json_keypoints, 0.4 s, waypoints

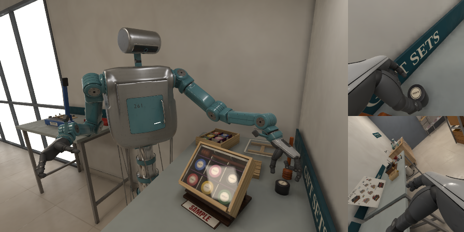R 349 -387 208, 90 41 -17, 35 -90 -27, 96, tips 15 -12 123, 21 106 124, 4 106 125. L 648 384 78, 10 -22 -97, -95 -32 -2, 45, tips 15 -5 125, 15 -88 125, 6 -43 74. Base. Camera 1029 -245 499, -88 39 -26, 42 91 -5
{"right": {"points": [240.6, -436.0, 227.4, 327.9, -335.4, 223.0, 369.1, -439.4, 192.0], "thumb": [15.0, -12.0, 123.1], "index": [21.2, 105.6, 124.3], "middle": [4.0, 106.3, 125.3]}, "left": {"points": [635.9, 410.7, 195.0, 616.7, 374.0, 77.7, 678.6, 394.9, 79.2], "thumb": [14.9, -5.3, 124.5], "index": [15.0, -88.0, 125.1], "middle": [6.5, -43.3, 73.9]}, "base": [0.0, 0.0, 0.000]}

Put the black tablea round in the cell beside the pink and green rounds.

{"right": {"points": [240.7, -436.1, 227.5, 328.0, -335.5, 223.2, 369.1, -439.5, 192.2]}, "left": {"points": [635.4, 409.9, 158.3, 616.6, 372.3, 41.3, 678.3, 393.1, 42.8], "thumb": [14.9, -5.5, 124.6], "index": [15.1, -87.8, 125.1], "middle": [6.5, -43.3, 74.0]}, "base": [0.1, -0.2, 0.000]}
